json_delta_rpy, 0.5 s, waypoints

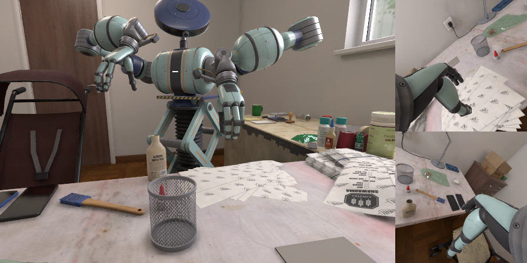R 507 71 259, 0 0 -100, 100 0 0, 96, tips 15 -12 123, 21 106 124, 4 106 125, -13 107 122. L 441 416 135, -3 -1 -100, -75 -66 3, 64, tips 15 -8 125, 24 -86 126, 6 -87 125, -10 -40 66. Camera 1002 667 260, -83 -51 -20, -52 85 -1

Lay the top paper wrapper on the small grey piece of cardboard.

{"right": {"position": {"x": 0.8, "y": -0.1, "z": -1.0}, "rotation": {"roll": 0.0, "pitch": 0.1, "yaw": 0.0}}, "left": {"position": {"x": 17.9, "y": -27.4, "z": -93.5}, "rotation": {"roll": -0.5, "pitch": 0.4, "yaw": 12.6}, "grip": 0.69, "thumb": {"thumb_x": 0.1, "thumb_y": 1.5, "thumb_z": 0.0}, "index": {"index_x": 0.0, "index_y": -0.8, "index_z": 0.0}, "middle": {"middle_x": -0.1, "middle_y": -0.7, "middle_z": 0.3}, "ring": {"ring_x": 0.0, "ring_y": 0.6, "ring_z": 0.1}}}
